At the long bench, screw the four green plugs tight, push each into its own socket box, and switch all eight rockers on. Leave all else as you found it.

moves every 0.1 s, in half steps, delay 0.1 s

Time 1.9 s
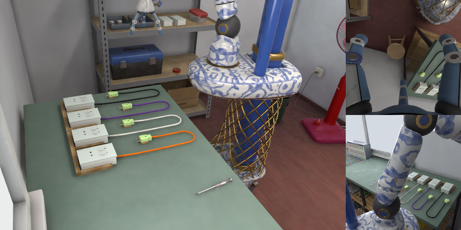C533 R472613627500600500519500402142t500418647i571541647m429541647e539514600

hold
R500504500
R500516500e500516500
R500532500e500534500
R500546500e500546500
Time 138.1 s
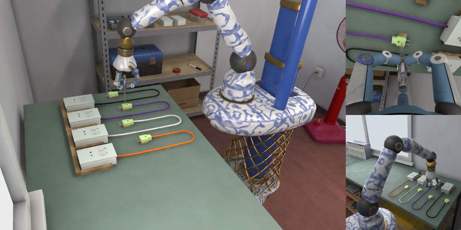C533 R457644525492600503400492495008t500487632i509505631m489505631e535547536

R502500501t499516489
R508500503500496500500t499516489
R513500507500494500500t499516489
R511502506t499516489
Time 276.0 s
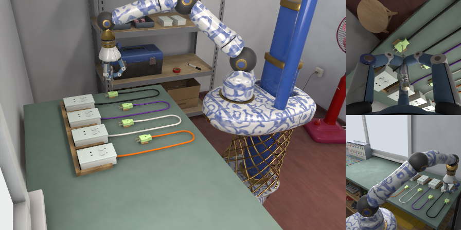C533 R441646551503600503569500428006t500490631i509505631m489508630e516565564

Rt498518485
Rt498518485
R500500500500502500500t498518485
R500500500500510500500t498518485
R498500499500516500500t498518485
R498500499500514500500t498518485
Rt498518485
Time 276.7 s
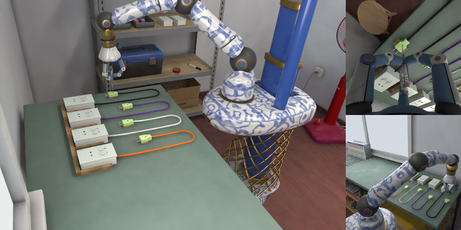C533 R440646551504600503563500422006t500490631i509505630m489507630e516566564

Rt498518485
Rt498518485
R500500500500502500500t498518485
R503500499500512500500t498518485
R503502499500520500500t498518485
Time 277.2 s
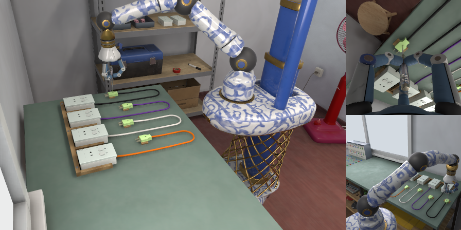C533 R440646551504600503562500421006t500490631i509505630m489507630e516565564

R503500499500516500500t498518486
Rt498518485
Rt498518486
Rt498518486
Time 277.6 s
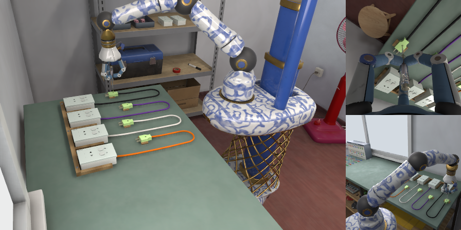C533 R441646551504600502554500416006t500491631i509505631m489507630e516565563

Rt498518486
R501502498500506500500t498518485
R501502498500510500500t498518485
R501500498500508500500t498518485m532482458
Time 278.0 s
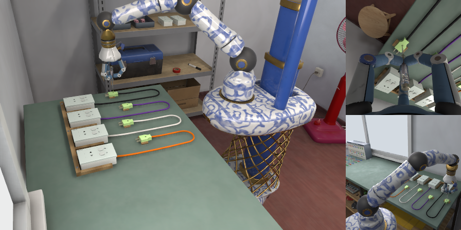C533 R441646551504600502552500415006t500491631i509505631m489508630e516565563

Rt498518486
Rt498518486m532482459
Rt498518485
R500502500500504500500t498518486
R497502501500526500500t498518486
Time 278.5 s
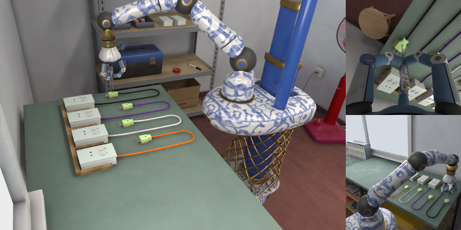C533 R441646551504600502550500413006t500490631i509505631m489508630e516565563

R497504501500544500500t498518486
R498504499500536500500t498518486
R500504500500516500500t498518486
Rt498518485m531482458
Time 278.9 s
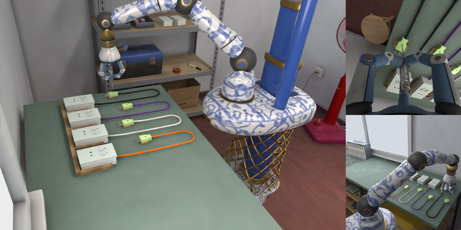C533 R441646550504600501530500405007t500491631i510505631m489508630e516565562

Rt498518486
Rt498518486
Rt498518486
Rt498518486
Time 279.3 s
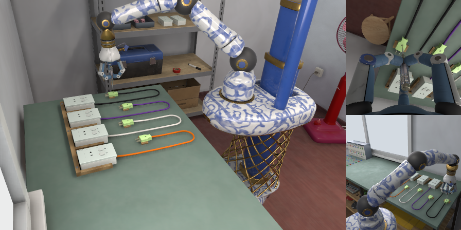C533 R441646551504600501529500404007t500491631i510505631m489508630e516565562

Rt498518486
Rt498518486
Rt498518486
Rt498518486m531482459
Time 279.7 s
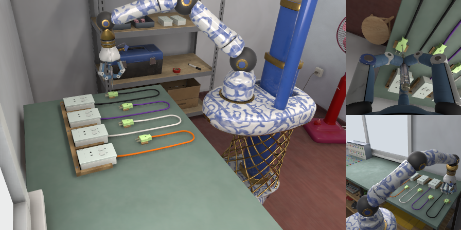C533 R441646551504600501529500404007t500491631i510505631m489508630e516565562

Rt498518486
Rt498518486
Rt498518486i469490467
Rt498518486
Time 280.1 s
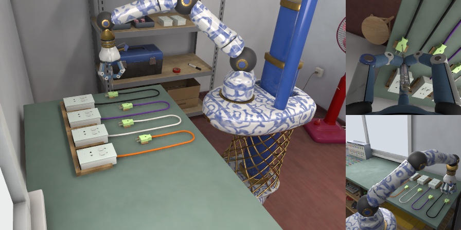C533 R441646551504600501529500404007t500491631i509505631m489508630e516565562

Rt498518486
Rt498518486
Rt498518486
Rt498518485m531482458
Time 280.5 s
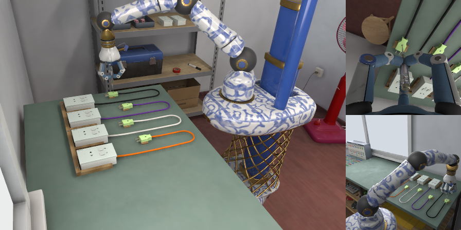C533 R441646551504600501529500404007t500491631i509505631m489508630e516565562

R499506502t498518485
R499510502500502500500t498518486
R500510500500518500500t498518486m531482459
R500510500500538500500t498518486m531482460
R500510500500550500500t498518486
R499510502500554500500t498518486m531482459
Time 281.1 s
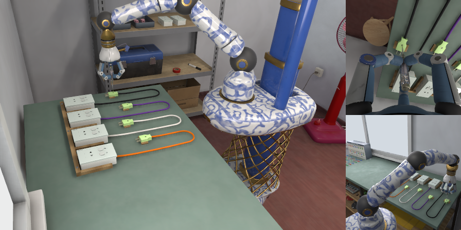C533 R441646550504600500513500401007t500491631i510505630m489508630e516564561

R499510502501554498500t498518486
R499510502501554498500t498518486
R499510502500554500500t498518486
R499510502500554500500t498518486
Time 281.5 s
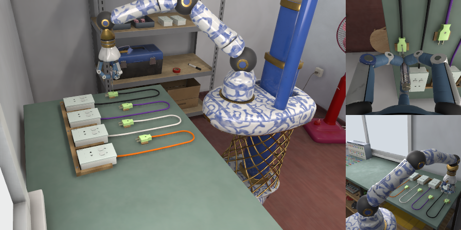C533 R440646550504600499475500403007t500491630i510504630m490509630e516564559

R499510502501538498500t498518486m530480458
R500510500501518498500t498518486
Rt498518486
Rt498518486
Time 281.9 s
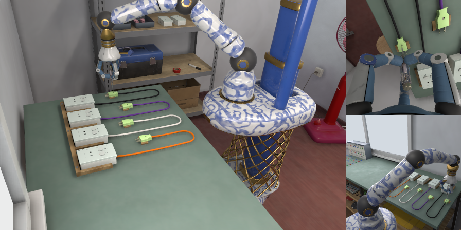C533 R440646550504600498455500411007t500491630i511504631m490509630e516564558

R499510502t498518486
Rt498518486
Rt498518486
Rt498518486
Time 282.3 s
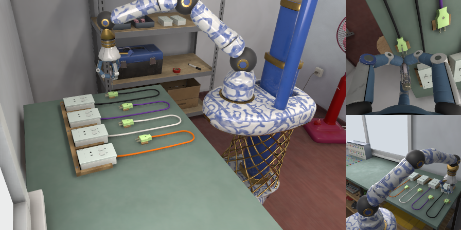C533 R440646550504600498455500411007t500491630i511504630m490509630e516564558

Rt498518486
Rt498518486
R501510503500494500500t498518486
R501508503500454500500t498518486
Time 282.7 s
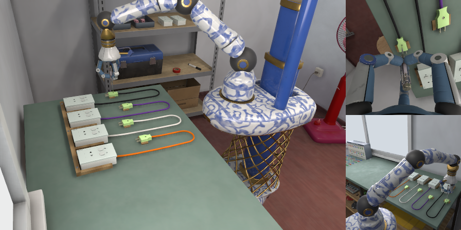C533 R440646550504600498455500411007t500491630i511504631m490509630e516564558

R501506503501420498500t498518486
R500504500501434498500t498518486m530480460
Rt498518486
Rt498518485
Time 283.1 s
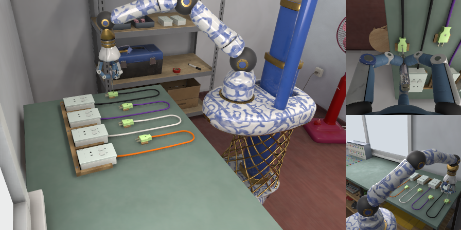C533 R440646551504600500494500400006t500490631i509505630m489508630e516564560

Rt498518485
R500506500500502500500t498518485
R500508500500510500500t498518486m531481460
R500510500500524500500t498518486
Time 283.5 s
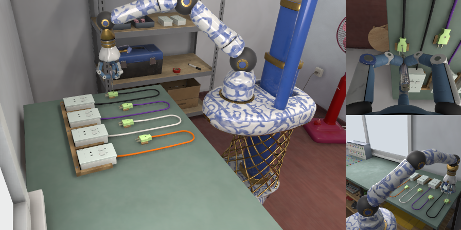C533 R441646551504600500493500400006t500490631i509505630m488508630e516564560

R497510501500548500500t498518486
R498510499500566500500t498518486
R500510500500570500500t498518486
R500510500500562500500t498518486i470490468
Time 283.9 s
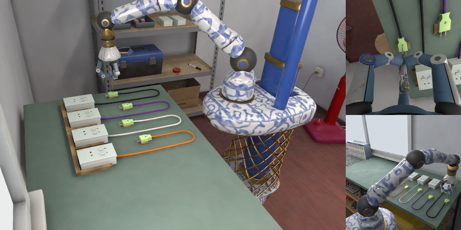C533 R440646550503600498453500412007t500491631i509506630m488508630e516563558

R499510502498540499500t498518486
Rt498518486
R500510500t498518486
Rt498518486
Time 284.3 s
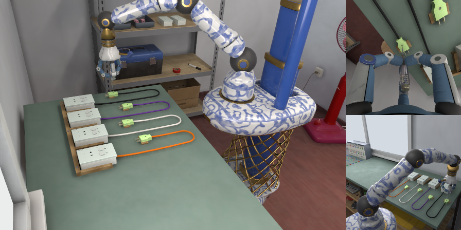C533 R440646551503600497438500421007t500491631i509506630m488507630e517563557

R500508500t498517487i471491470m530482462
R500496500t498514490i473493475m528483467
R501484498500496500500t498512492i475494479m527484471
R505476487500470500500t498511493i476496481m526485473
R511476474500442500500t499510494i477496483m525486475
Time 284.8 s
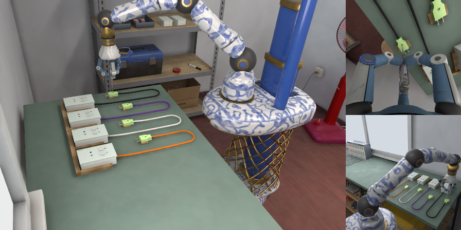C533 R441643550503600497445500416006t500490631i509506630m488507630e517562557

R518482453500428500500t499509494i478497483m524486475e511488498
R528488433500424500500t499509494i479497484m524487476e513484492
R534492415501426498500t499508494m523487477
R540494399501426498500t499508495i480497485
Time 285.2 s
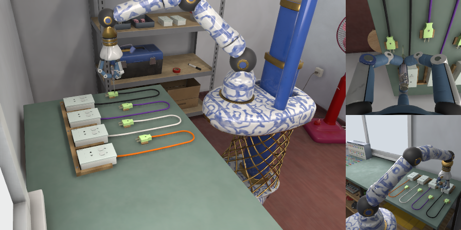C533 R446641537504600500495500400007t500490631i508506631m488507631e520559555

R542496392498424499500t499508494m523488478
R545498391498426499500t499508494
R543500390500426500500t499508494
R542502394501426498500t499508495
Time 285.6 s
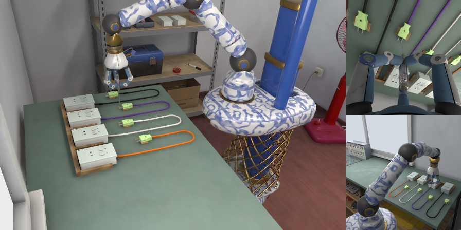C533 R455640514504600502548500412007t500490631i508506631m488506631e523556548

R537504407499426497500t499508495i481497486
R530508421498426499500t499508495
R522514442498426499500t499508495m523489479
R515516463500430500500t499508495
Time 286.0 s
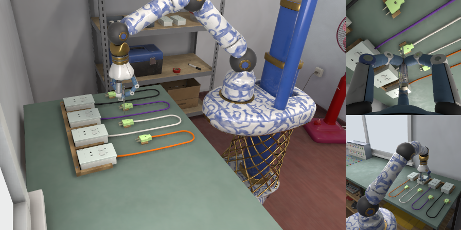C533 R461641499503600504582500443007t500490631i509506631m488506631e522557544

R507512481500456500500t499508495
R502504494498484499500t499508495
R500500500498498499500t499508495
Rt499508495
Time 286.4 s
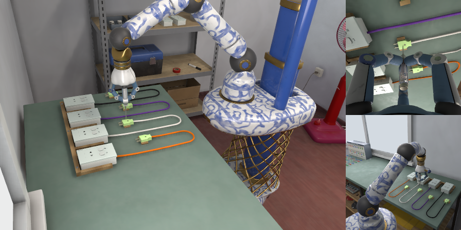C533 R462644495502600504595499467007t500490631i509506631m488506631e521558543

R502500501t499508495
R508502501499494502500t499508495
R515506501499490504500t499508495
R513506500499492504500t499508495
